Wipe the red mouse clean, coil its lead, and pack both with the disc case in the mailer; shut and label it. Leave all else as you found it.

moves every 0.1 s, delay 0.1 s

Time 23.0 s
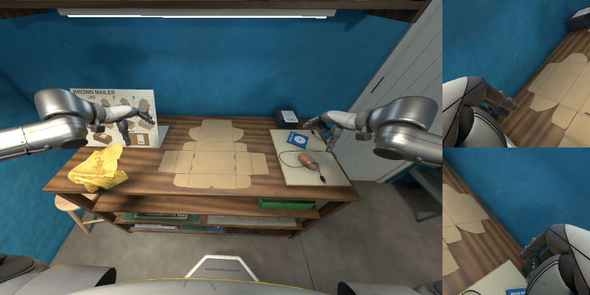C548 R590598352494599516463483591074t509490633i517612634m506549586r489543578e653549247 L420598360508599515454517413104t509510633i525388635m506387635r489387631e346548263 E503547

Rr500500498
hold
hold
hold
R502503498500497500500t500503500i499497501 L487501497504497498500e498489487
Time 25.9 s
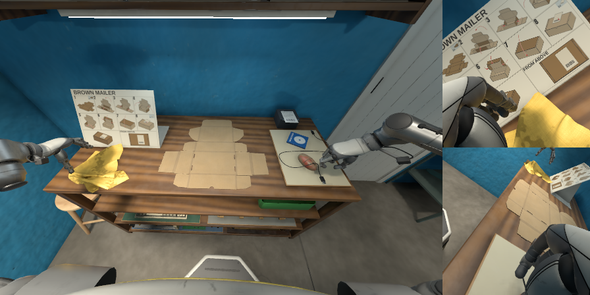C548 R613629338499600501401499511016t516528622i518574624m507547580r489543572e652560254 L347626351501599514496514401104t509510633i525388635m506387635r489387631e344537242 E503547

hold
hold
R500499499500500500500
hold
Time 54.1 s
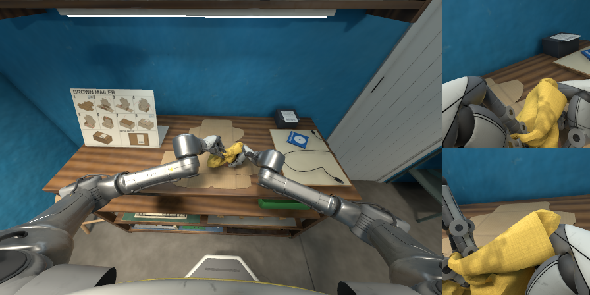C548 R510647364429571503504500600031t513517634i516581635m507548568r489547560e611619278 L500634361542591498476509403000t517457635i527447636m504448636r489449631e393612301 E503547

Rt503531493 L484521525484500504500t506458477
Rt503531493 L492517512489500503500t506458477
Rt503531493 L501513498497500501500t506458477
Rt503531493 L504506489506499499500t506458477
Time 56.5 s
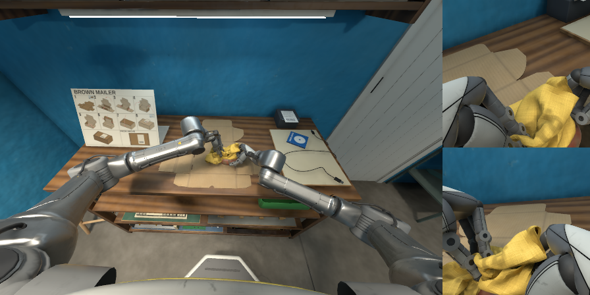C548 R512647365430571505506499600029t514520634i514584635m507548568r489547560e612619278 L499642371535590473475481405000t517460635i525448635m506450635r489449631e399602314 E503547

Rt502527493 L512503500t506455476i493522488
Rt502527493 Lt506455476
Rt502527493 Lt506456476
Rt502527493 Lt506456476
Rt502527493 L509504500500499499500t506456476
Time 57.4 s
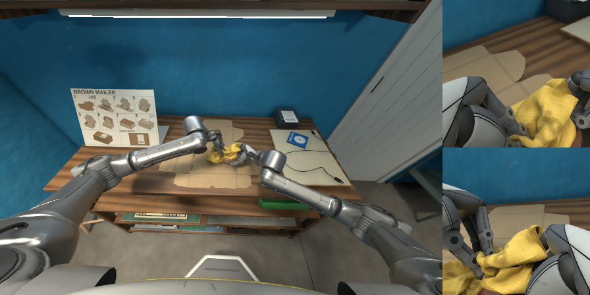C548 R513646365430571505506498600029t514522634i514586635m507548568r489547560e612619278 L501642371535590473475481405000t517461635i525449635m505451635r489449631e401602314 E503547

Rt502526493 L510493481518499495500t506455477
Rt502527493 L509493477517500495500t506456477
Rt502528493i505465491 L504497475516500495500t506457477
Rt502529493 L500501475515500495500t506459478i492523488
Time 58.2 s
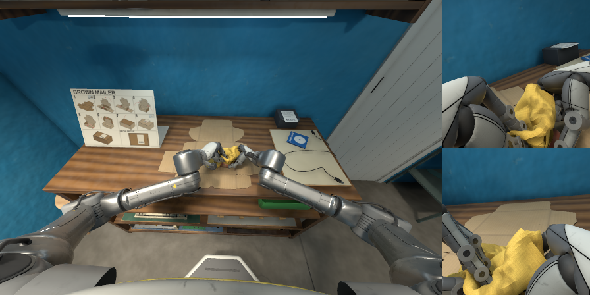C548 R510647363429571502503500600033t512513634i516577635m507548568r489547560e612618279 L501639358546587518477531408000t518454634i527444636m505438639r489448631e394621291 E503547

Rt503535493 L501511497493500501500t505462479m500526488e499495507
Rt503535493 L498498509482500503500t505463478e494470537
Rt503535493 L488484519478500504500t505463478
Rt504536493 L472473522480500505500t505463478
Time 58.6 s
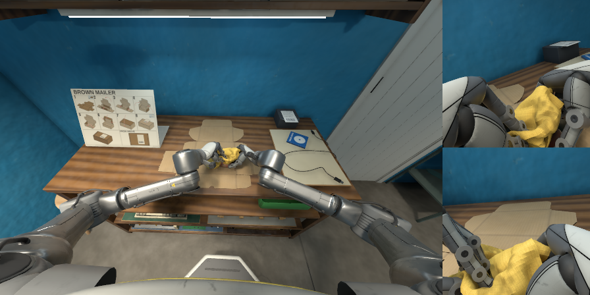C548 R510647364429570501502500600033t512513634i516576635m507548568r489547560e612618279 L500639360544589510476522405000t518454634i527443637m508441639r489449631e393619292 E503547

Rt503536493 L456469516488501503500t505462478
Rt503536493 L447474510t505462479m498518490
Rt503536493 L443479507t505462479
Rt503535493 L442482507t505463479e458462480
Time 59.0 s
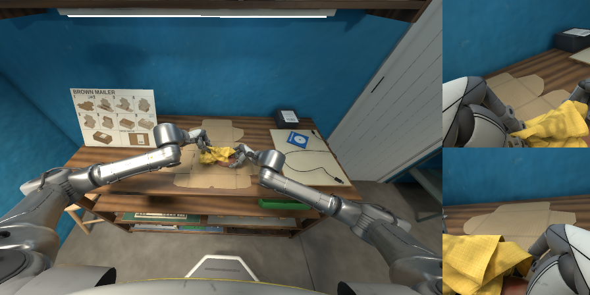C548 R510646364429571502503500600032t513514634i516577635m507548568r489547560e612618279 L481628366541591496475507403000t518454634i527443637m507443638r489449631e380600300 E503547

Rt503535493 L443482507t505464480i492526487m498517490e461459479
Rt503535493 L443482507t505462478i491527486e464458477
Rt503535493 L443483507t505462478m498518489e469458477
Rt503535493 L450485506t505463479i491528486m500515491e476462480
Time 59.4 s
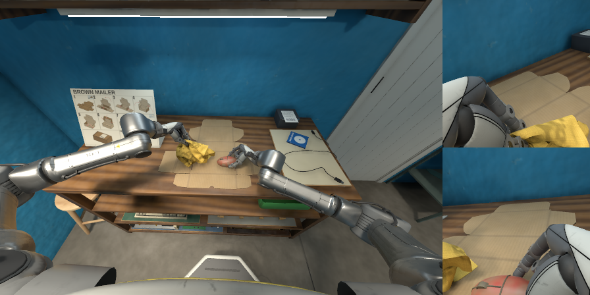C548 R510646364429571502503500600032t513514634i516577635m507548568r489547560e612618278 L457621369541591496475507403000t518453634i527443637m505447636r489449631e363583290 E503547

Rt503535493 L472490503t505463479
Rt503535493 L492497501t505463479
Rt503535493 L500500500t505464480m498515492
Rt503535493 Lt503471485i492523489m498512493
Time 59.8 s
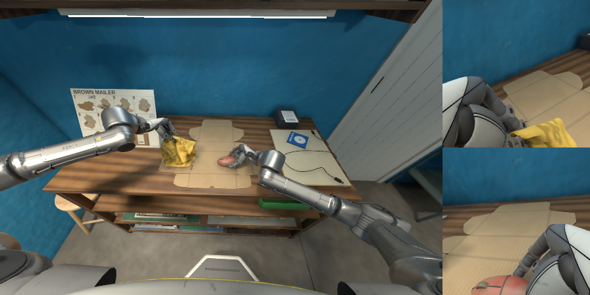C548 R510647364429571502503500600032t513514634i516577635m507548568r489547560e612618279 L446618371541591496475507403000t518453634i527443637m507446637r489449631e356573285 E503547

Rt503535493 Lt502478491i494519492m499510495
Rt503535493 Lt502483493i494517493m500509495
Rt503535493 Lt502483493
Rt503535493 Lt502483493
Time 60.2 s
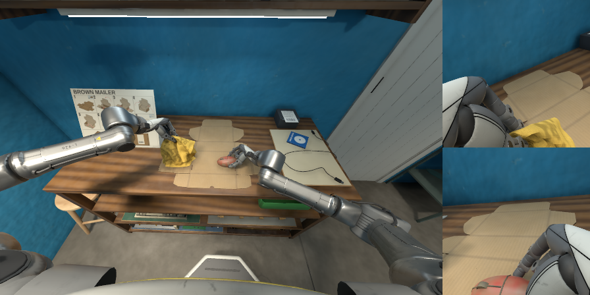C548 R510647364429571502503500600032t513514634i516577635m507548568r489547560e612618278 L446618371541591496475507403000t518454634i525441637m506447636r489449631e356573285 E503547

Rt503535493 Lt502483493
Rt503535493 Lt502483493
Rt503535493 Lt502483493
Rt503535493 Lt502483493
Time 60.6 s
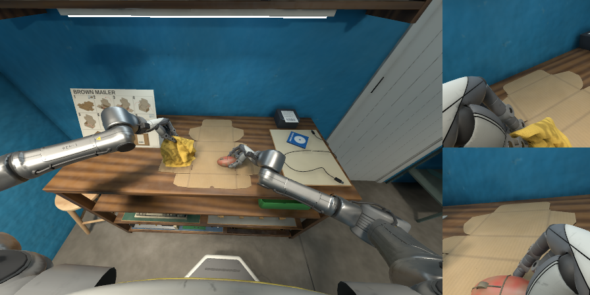C548 R510647364429571502503500600032t513514634i516577635m507548568r489547560e612618278 L446618371541591496475507403000t518454634i526441637m505447636r489449631e356573285 E503547

Rt503535493 Lt502483493
Rt503535493 Lt502483493
Rt503535493 Lt502483493
Rt503535493 Lt502483493
Rt503535493 Lt502483493
Rt503535493 Lt502483493
Rt503535493 Lt502483493
Rt503535493 Lt502483493
Rt503535493 Lt502483493
Rt503535493 Lt502483493
Rt503535493 Lt502483493
Rt503535493 Lt502483493
Rt503535493 Lt502483493
Rt503535493 Lt502483493
Rt503535493 Lt502483493
Rt503535493 Lt502483493
Rt503535493 Lt502483493
Rt503535493 Lt502483493
Rt503535493 Lt502483493
Rt503535493 Lt502483493
Rt503535493 Lt502483493
Rt503535493 Lt502483493
Rt503535493 Lt502483493
Rt503535493 Lt502483493
Rt503535493 Lt502483493
Rt503535493 Lt502483493
Rt503535493 Lt502483493
Rt503535493 Lt502483493
Rt503535493 Lt502483493
Rt503535493 Lt502483493
Rt503535493 Lt502483493
Rt503535493 Lt502483493
Rt503535493 Lt502483493
Rt503535493 Lt502483493
Rt503535493 Lt502483493
Rt503535493 Lt502483493
Rt503535493 Lt502483493
Rt503535493 Lt502483493
Rt503535493 Lt502483493
Rt503535493 Lt502483493
Rt503535493 Lt502483493
Rt503535493 Lt502483493
Rt503535493 Lt502483493
Rt503535493 Lt502483493
Rt503535493 Lt502483493
Rt503535493 Lt502483493
Rt503535493 Lt502483493m501508496
Rt503535493 Lt502483493
Rt503535493 Lt502483493
Rt503535493 Lt502482493
Rt503535493 Lt502482493
Rt503535493 Lt502482493
Rt503535493 Lt502482493
Rt503535493 Lt502482493
Rt503535493 Lt502482493
Rt503535493 Lt502482493
Rt503535493 Lt502482493
Rt503535493 L502500499t502482493
Rt503535493 L514508496t502482493
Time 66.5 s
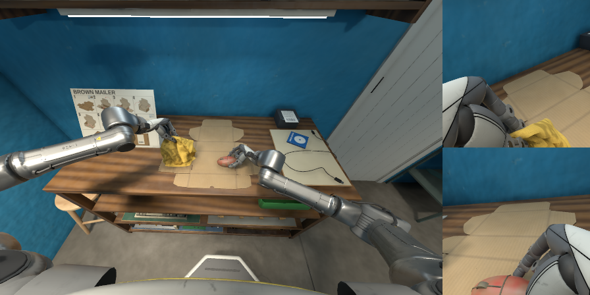C548 R510647364429571502503500600032t513514634i516577635m507548568r489547560e612618278 L446618371541591496475507403000t518454634i526442637m507447637r489449631e356573285 E503547

Rt503535493 L532520492t502482493
Rt503535493 L544527490500501500500t502481492
Rt503535493 L547528489t502481492
Rt503535493 L546527489t502482493
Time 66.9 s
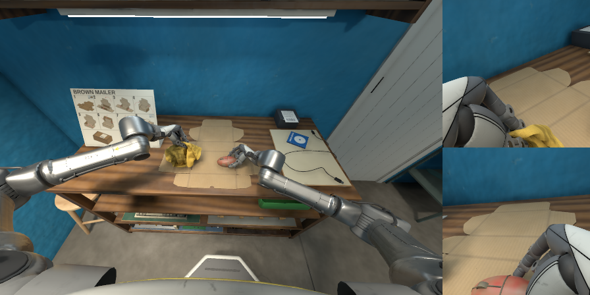C548 R510647364429571502503500600032t513513634i516577635m507548568r489547560e612618278 L460626367541591496474507404000t518454634i526441637m507447637r489449631e362584288 E503547

Rt503535493 L546524490501501500500t502482493
Rt503535493 L546517492t502482493
Rt503535493 L546509495t502482493e533525518
Rt503535493 L546503497t502482493
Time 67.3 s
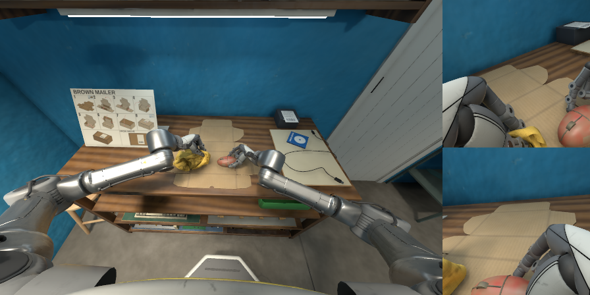C548 R510647364429571502503500600032t513514634i516577635m507548568r489547560e612618278 L479636364541591496473507404000t518454634i526441637m507447637r489449631e375600294 E503547

Rt503535493 L545501498t502482493
Rt503535493 L538504498t502482493
Rt503535493 L529509498t502482493
Rt503535493 L522510498t502482493
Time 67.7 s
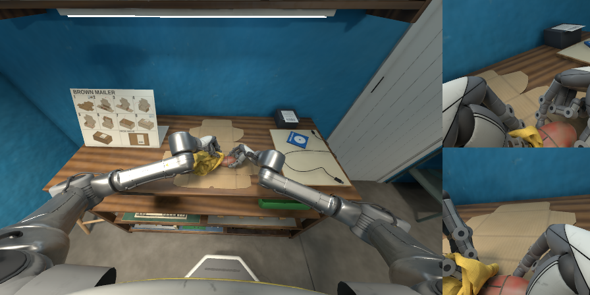C548 R510646364429571502503500600032t513514634i516577635m507548568r489547560e611619278 L497637363541591496473507404000t518454634i526441637m507447637r489449631e389608301 E503547

Rt503535493 L517506499t502482493
Rt503535493 L513504496501500499500t502480491i495520492m499509495
Rt503535493 L509502492503500499500t503476489i494522491m499510494
Rt503535493 L503504487506500498500t503472487i493524490m498512494
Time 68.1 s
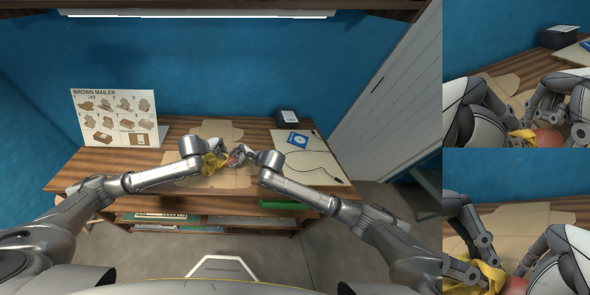C548 R510647364429571502503500600032t513513634i516577635m507548568r489547560e612619278 L503639362541591498474509404000t518454634i527442637m507446637r489449631e396612302 E503547

Rt503535493 L499508482510500496500t504468484i492525489m498513493r500504498e494519474
Rt503535493 L497513479513500495500t504470485i491522490
Rt503535493 L495520479514500496500t504469484i491523489
Rt503535493 L494523483511500496500t504468484i492524489r500511495
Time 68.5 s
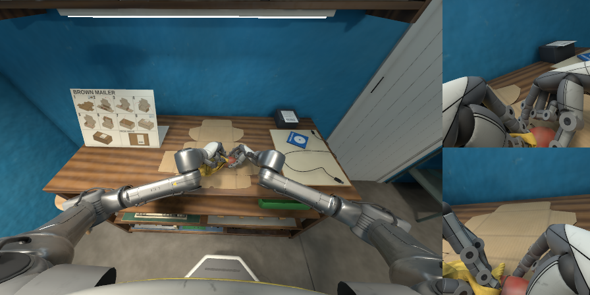C548 R510647364429571502503500600033t512513634i516577635m507548568r489547560e612618279 L502639358545588514475528407000t518453634i527443637m507446637r489438634e394619294 E503547

Rt503535493 L493523489506501497500t504468483r500513494
Rt503536493 L495517496499501498500t504467482i491525488r501515494
Rt503535493 L497511504493500500500t504466481i491526487m497515492
Rt503535493 L499506511487500502500t504465480i491527487
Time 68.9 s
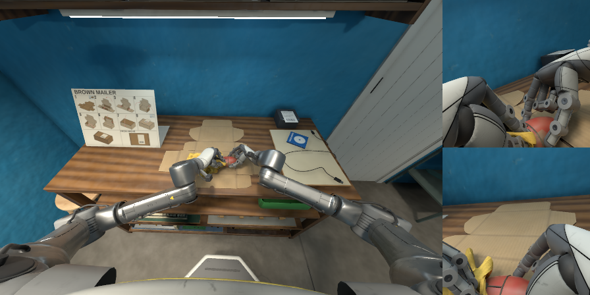C547 R511647364429571502503500600032t513514634i516577635m507548568r489547560e612618280 L499643356547585522475537410000t518453634i528443637m508445636r489449629e392625283 E503547

Rt503533493 L501497515485500503500t505464480m497515492
Rt502532493 L502494517484500504500t505463479i490527486r500501500
Rt502531493 L503494520483501504500t505463479
Rt502530493 L503497522482501504500t505463479e507465542
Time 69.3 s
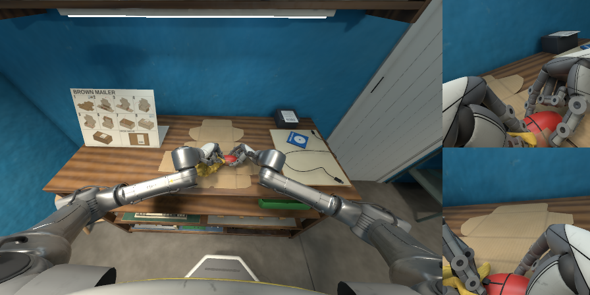C548 R511646365430571504504499600031t513517634i515581635m507548568r489547560e612618279 L499642360543590503474516405000t518453634i528443636m507446636r489451629e391617294 E503547

Rt502529493 L503502521482501504500t505463479r500501500e510468538
Rt501527494 L503504516488500503500t505463479i490526487e510479525
Rt502527493 L502503509t505462479
Rt502526493 L501503504499500500500t505462479r500501500
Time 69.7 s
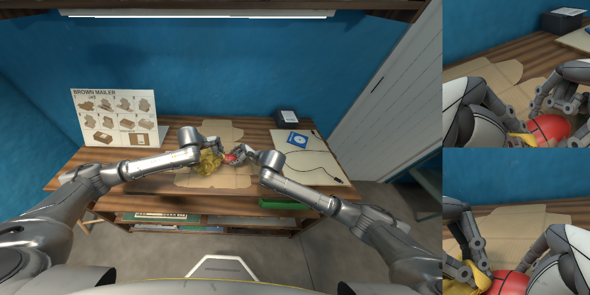C548 R512646365430571505506499600028t514523634i514586635m507548568r489547560e611619278 L499642366538591484473494404000t518454634i528445636m507449635r489452629e394604309 E503547

Rt502525493 Lt505462479
Rt502525493 Lt505462479
Rt502525493 Lt505462479r500501500
Rt502525493 L502504504499500500500t505462479
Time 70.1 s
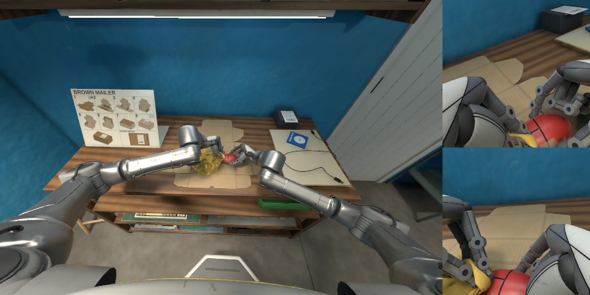C548 R512646365430571505506499600027t514524634i514587635m507548568r489547560e611620278 L499642366537591483473493404000t518454634i528445636m507449635r489453629e394603309 E503547

Rt502525493 L502507509494500501500t505462479
Rt502524493 L503510513489500502500t505462479
Rt501523493 L506511514488500503500t505462478
Rt501522494 L509511512492500503500t505461478
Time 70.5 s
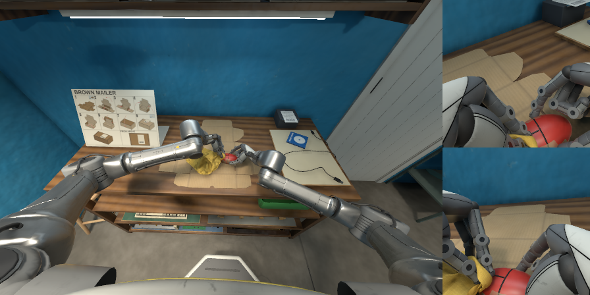C547 R512647366430571506506498600026t515527633i514589635m507548568r489547560e611620279 L500642369535590473473482405000t517456634i527447636m507450635r489454629e397600314 E503547

Rt501521494 L511509508499499501500t505460478
Rt501520494 L512507502506499498500t506459478
Rt501519494 L510503493512500496500t506459478
Rt501519494 L508499486516500495500t506459478
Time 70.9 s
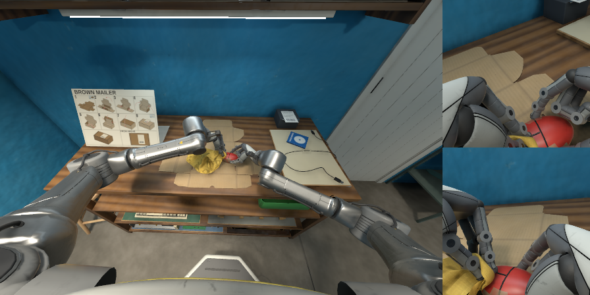C548 R513646366430571507507498600024t515529633i513592635m507548568r489547560e612620278 L501642370535590475474483405000t517457634i527447635m507451635r489454629e400599316 E503547

Rt501519494 L505498480516500494500t505460478
Rt501519494 L500499478515501495500t505460479
Rt501520494 L490504481514501495500t505460478
Rt502523494i506462492 L484508484514500495500t505460478
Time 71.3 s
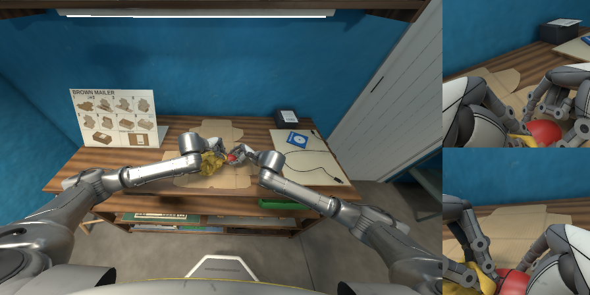C548 R511646364429571505505498600026t514525633i514587635m507548568r489547560e611620277 L501640363540591495473507404000t518455634i527446636m507449635r489454629e394608305 E503547

Rt502524494i506464492 L484509487512500496500t505461478
Rt502524494i505465492 L487508492507500498500t505461478e488508479
Rt503524494 L493503504496500501500t505461478
Rt503525494 L498498514486500503500t505464482i492523489m498511494
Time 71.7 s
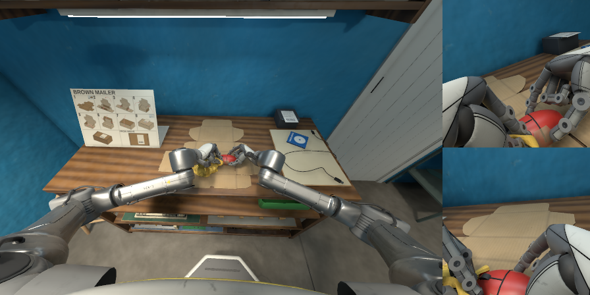C548 R510646364429571503504499600027t514524633i516586636m507548568r489547560e611619278 L496644360544590507474520405000t518455634i527445636m507449635r489454629e389615293 E503547

Rt503525494 L501498519481500505500t504469486i493520491m498509495r500499500
Rt503525494 L502500518482500505500t504466482i492522489m498510494
Rt504527493 L502499513487500504500t505462479i492524488m499512493r499500500
Rt504526493 L500494507t505460478i492525487r500501500
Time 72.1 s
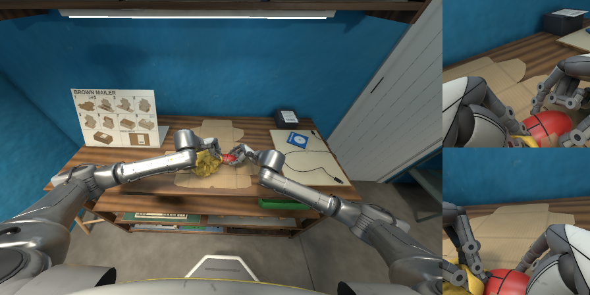C548 R511646365429571504505499600026t514525633i514588636m507548568r489547560e611619279 L497643366538591484473495404000t518456634i527446636m504450635r489453629e391604307 E503547

Rt504524493i506463492 L497478497507500499500t505460478
Rt503523493 L488465490515499496500t505461478
L469468491512500497500t505461478e466490479
L452477499505500498500t505461478e458474480
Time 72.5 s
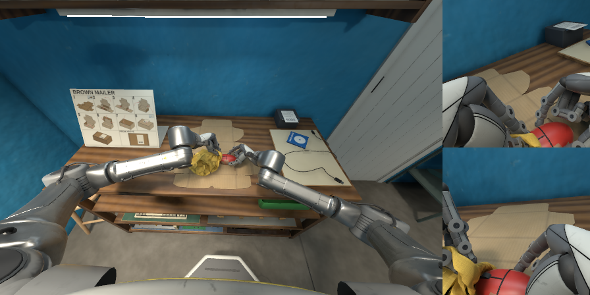C548 R510646364429570503504499600026t514525633i517587636m507548568r489547560e611619278 L493633364540591494474505404000t518455634i526444636m504449635r489454629e387601305 E503547

L445481505t505461478
L443482507t505461478
L443482507t504469484i493522489m501510494r500499500
L444482506t503476489i494518492m501507496r500498501
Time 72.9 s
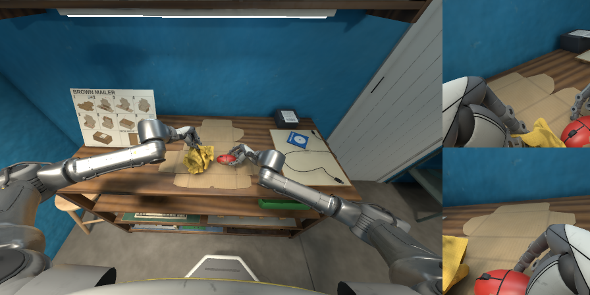C548 R510646364429571503504500600027t514524633i517586636m507548568r489547560e612619278 L470625366541591496474508404000t518455634i526444636m504449635r489454629e370588296 E503547

L444483506t502478491i495517493
Rt506525494i502465492 L449484506t503474488i493519492m501508496
Rt506524494 L469490504t504470486i490518492m500510495
Rt507525494 L490496501t504466483i490520490m500511494r500501499
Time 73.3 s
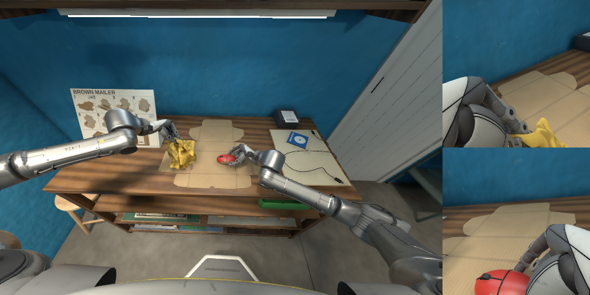C548 R510646364429571503504500600027t514524633i516586636m507548568r489547560e612619278 L448618370542591496474508404000t518454634i527445636m505448636r489452630e357571286 E503547

Rt507525494i504466492 Lt505463479i492525487m501512493
Rt507525493 L502500499500500501500t503470485i493521490m502509495
Rt507526493i504467492 Lt502479491i494517493m501507496r500498501
Rt507526493 L501499499t502482493i495515494m501506497
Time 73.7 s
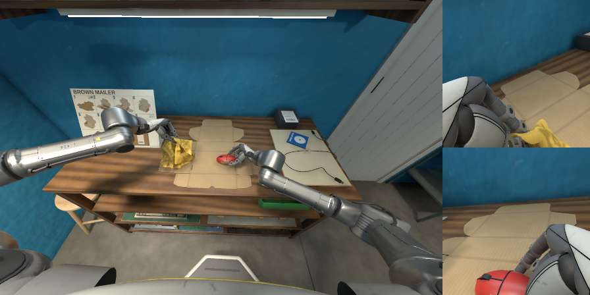C548 R510646364429570503503499600027t514523633i515586636m507548568r489547560e612619278 L447618370541591496473507404000t518454634i527444636m505448636r489453629e355569285 E503547

Rt507525493 Lt502482493
Rt508525493 Lt502482493
Rt508525493 Lt502482493
Rt508525493 Lt502482493
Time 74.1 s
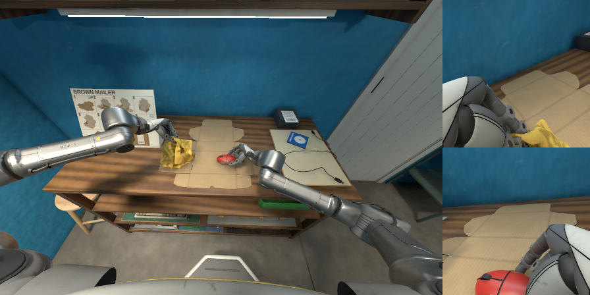C548 R510646364429571503503499600027t514523633i514586636m507548568r489547560e612619278 L447618370541591496473507404000t518454634i527444636m505448636r489452630e356569285 E503547

Rt508525493 Lt502482493
Rt508525493 Lt502482493
Rt508525494 L501500499t502482493
Rt508525494 L514508498t502482493
Rt509526494 L532521496500501500500t502482493
Rt509527493 L543529496500502500500t502481492i494516493e523538520
Rt509526493 L546529496500502500500t502482493i495516494
